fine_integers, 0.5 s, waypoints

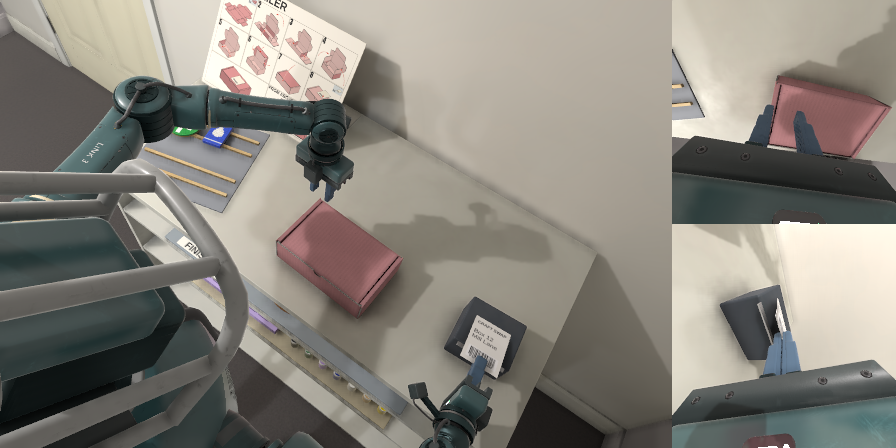R 469 -339 105, 96 10 -25, 25 2 97, 0. L 554 115 147, 1 -1 -100, -1 -100 1, 30. Base. Camera 65 -217 968, 46 26 -85, 62 -78 9
46913,-33938,10521,13361,14728,11526,0,55384,11452,14678,31334,-140,187,2954,0,0,0

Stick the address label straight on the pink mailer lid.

44611,-34331,14547,13382,14733,11521,0,55410,11447,14645,31335,-141,182,2954,2,-1,0
